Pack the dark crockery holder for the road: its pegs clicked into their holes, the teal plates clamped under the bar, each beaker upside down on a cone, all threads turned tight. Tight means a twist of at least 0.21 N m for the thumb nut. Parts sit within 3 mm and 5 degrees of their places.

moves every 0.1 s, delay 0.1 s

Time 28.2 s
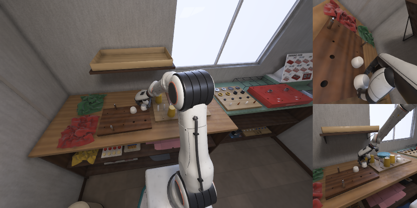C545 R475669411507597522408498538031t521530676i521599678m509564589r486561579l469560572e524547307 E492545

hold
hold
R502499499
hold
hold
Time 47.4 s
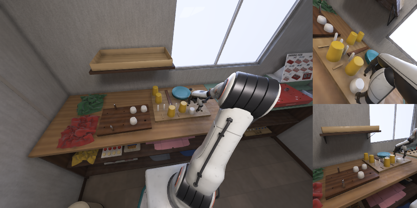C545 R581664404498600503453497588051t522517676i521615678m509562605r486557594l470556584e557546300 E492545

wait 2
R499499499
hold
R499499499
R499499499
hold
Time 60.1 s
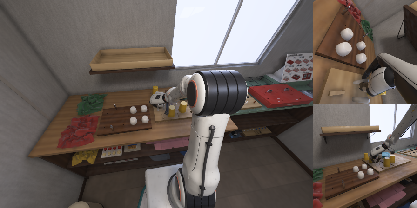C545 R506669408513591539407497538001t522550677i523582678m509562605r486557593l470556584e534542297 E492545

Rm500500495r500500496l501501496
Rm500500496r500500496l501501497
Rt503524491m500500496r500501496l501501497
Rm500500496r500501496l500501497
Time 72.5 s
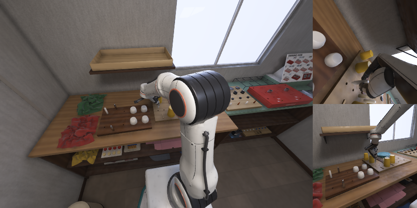C545 R504656410541591508486497599001t521549676i523578678m509564590r486560580l469560572e522541293 E492545

R448487495
R447488496
R449490498
R448492499500500500500
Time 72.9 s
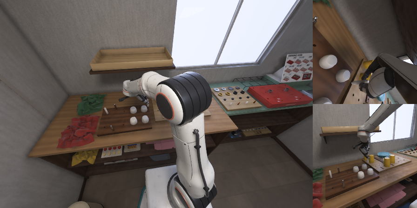C545 R481650409542591508487497599001t521549676i523578678m509564589r485560580l469560572e515543295 E492545

R449496500
R448498501
R448503501
R449508500
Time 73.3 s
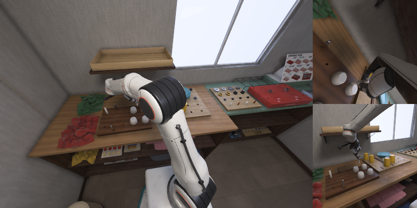C545 R458648409542590508487497599001t521549676i523578678m509564589r485560580l469560572e503550300 E492545

R452515498
R455519497
R467521497
R479519497
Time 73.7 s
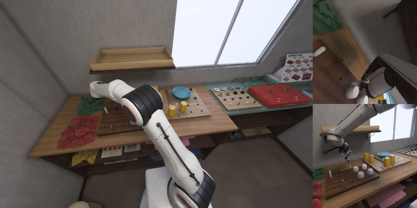C545 R436655409542590508487498599001t521549676i523578678m509564589r485560580l469560572e490561306 E492545

R491511498
hold
hold
hold
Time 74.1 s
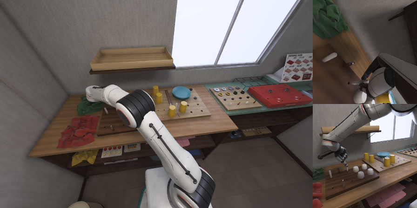C545 R430660409542590508487497599001t521549676i523578678m509564589r485560580l469560572e485565307 E492545

hold
hold
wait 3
R502504499500499501500
R502509498500499502500
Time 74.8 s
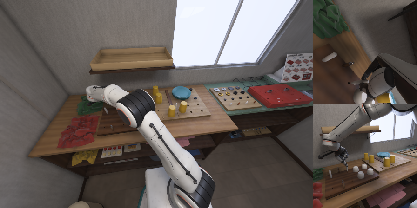C545 R430660409542591508487497599001t521549676i523578678m509564589r485560580l469560572e486565307 E492545

R502509498
R501506499501500501500
R501506499
R501506499
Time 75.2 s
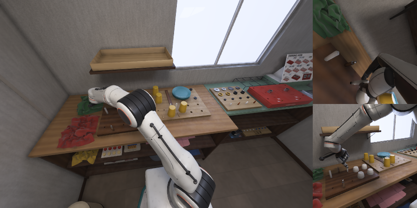C545 R430664409540591509486497599001t521549676i523578678m509564589r485560580l469560572e486565307 E492545

R501503499
Rt505524492r500501499
R502503499
hold
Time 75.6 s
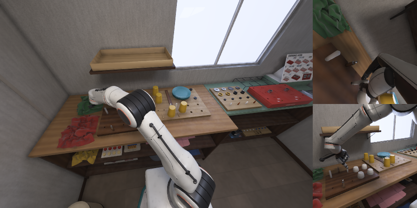C545 R430665409540591510486496599001t520549676i523578678m509564589r485560580l469560572e485565308 E492545

R502502499
R502497499
R502492499
R502486499
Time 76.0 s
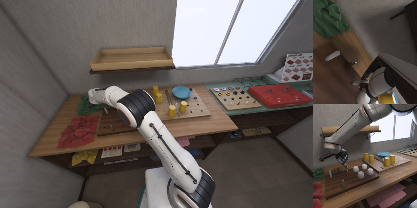C545 R430664409540591509486496599001t521549676i523578678m509564589r486561579l469560572e486565307 E492545

R501483499
R501488499
R501495499
hold
